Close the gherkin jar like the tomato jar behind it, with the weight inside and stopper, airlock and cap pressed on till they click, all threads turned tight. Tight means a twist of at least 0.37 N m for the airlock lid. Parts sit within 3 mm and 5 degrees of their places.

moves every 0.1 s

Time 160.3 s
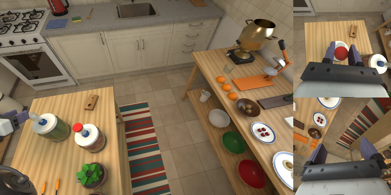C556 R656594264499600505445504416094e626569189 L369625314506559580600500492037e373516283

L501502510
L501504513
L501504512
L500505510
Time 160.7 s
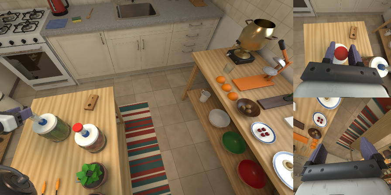C556 R656594264499600505445504416094e626569189 L369626319506559580600500492037e372517284

L500505506
L500505503
L500505501
L500506500
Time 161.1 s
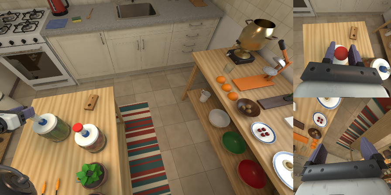C556 R656594264499600505445504416094e626569189 L369628321506559580600501492037e371519285

L500507500
L500508500
L500508500
L501506500
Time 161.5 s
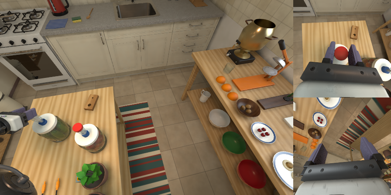C556 R656594264499600505445504416094e626569189 L369632321506559580600501492037e369523286

L501505499
L501506499499500499500
L502508498
L502508498498500500500
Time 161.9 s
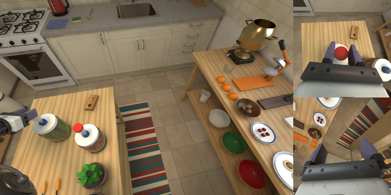C556 R656594264499600505445504416094e627569189 L369632321506559581600500492037e369523286

L503510498498500500500e500507506
hold
hold
hold
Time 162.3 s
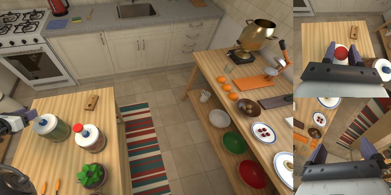C556 R656594264499600505445504416094e627569189 L370632321506559581600500492038e370523286

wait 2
L501506499499500499509
L501503499500500500500
L500501500
L500500500500500500500
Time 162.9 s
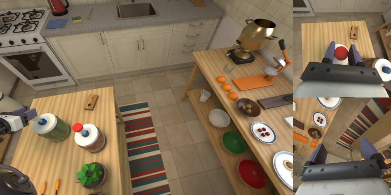C556 R656593264499600505445504416094e626569189 L369631321506559581600500492038e370523286

L500500500500500500509
L500499500500500500509
hold
L500499500500500500509
L500497500
L500496500
L500497500501500500509
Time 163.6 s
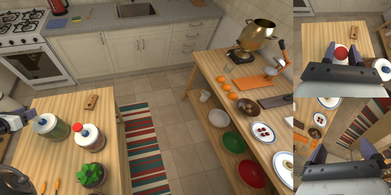C556 R656593264499600505445504416094e626569189 L369631321507559581600500492039e370522286

L500498500
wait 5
L500500500500500500527
hold
hold
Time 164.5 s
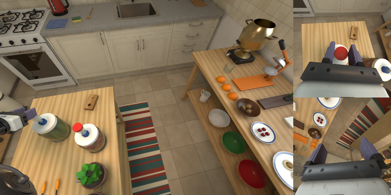C556 R656593264499600505445504416094e626569189 L369631321507558581600500492038e370522286

L500499499
L500494493
L499487486
L498481481
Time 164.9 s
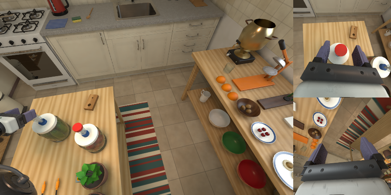C556 R656594264499600505445504416094e626569189 L369627317507558581600500492065e371520285

L498478476
L497480467
L497485460e504490492
L497490463e500497494
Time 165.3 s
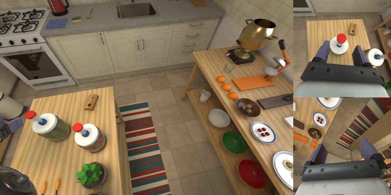C556 R656594264499600505445504416094e626569189 L368620305506558581600500492065e374513280

L498495471e497501496
L499498479e496503497
L499499486
L499499491
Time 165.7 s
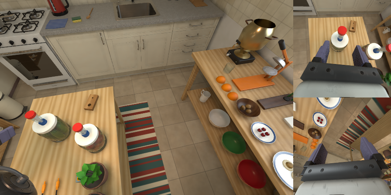C556 R656594264499600505445504416094e626569189 L367619295506558581600500492065e373513279

L499500495
hold
L500500499
hold
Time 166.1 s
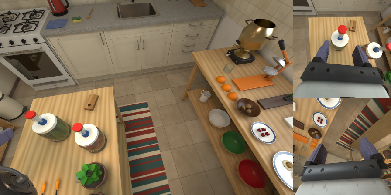C556 R656594264499600505445504416094e626569189 L367619294507558581600500492065e373514279

hold
hold
hold
hold
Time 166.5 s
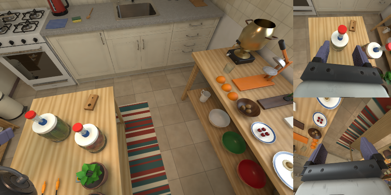C556 R656594264499600505445504416094e626569189 L367618293507558581600500492065e373514279

hold
hold
hold
hold
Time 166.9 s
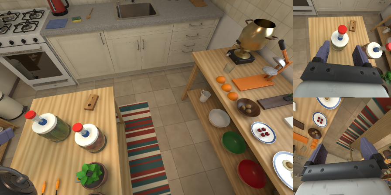C556 R656594264499600505445504416094e626569189 L367618293507558581600500492065e373514279

done
